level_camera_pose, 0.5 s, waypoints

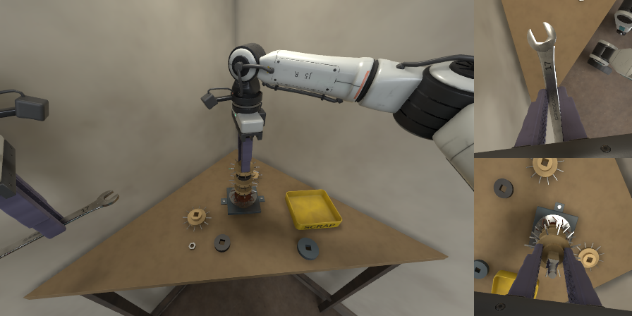R 20 329 377, 0 100 0, -19 0 98, 32. L -327 284 161, 0 100 0, 71 0 -71, 17. Base. Camera 506, 0 64 77, 100 0 0
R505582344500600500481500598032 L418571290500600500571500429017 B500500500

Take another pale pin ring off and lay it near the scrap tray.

R508560343500600500481500598022 L418571290500600500571500429000
